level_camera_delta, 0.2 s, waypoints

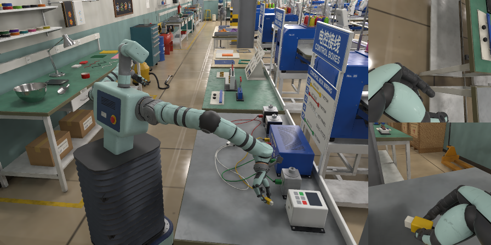R 315 771 899, 36 76 -53, -83 1 -56, 3, tips 13 28 104, 13 51 105, 6 37 54. L -287 589 1974, 84 25 -48, -12 -78 -61, 16, tips 13 -19 104, 13 -60 105, 5 -37 62. Base. Camera 815, -1 42 91, 100 3 0

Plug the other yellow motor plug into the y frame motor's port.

R480458518504498498497t502516494i503484493m500501498 L500500500500500500500t500500500i500500500m500499499 B500500500
